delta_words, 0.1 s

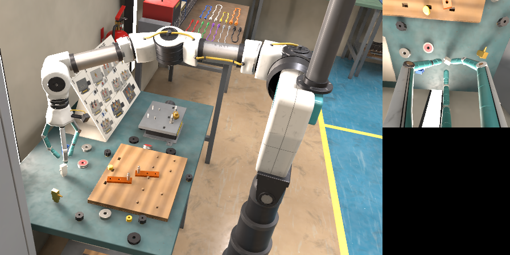R -321 833 954, 1 100 0, -60 1 -80, 29, tips 0 -21 199, 18 11 199, -18 11 199. Camera 918, 7 57 82, 99 -12 0

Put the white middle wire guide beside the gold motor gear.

R left 5 down 14 near 3 tipleft 1t500500500i500500500m500500500
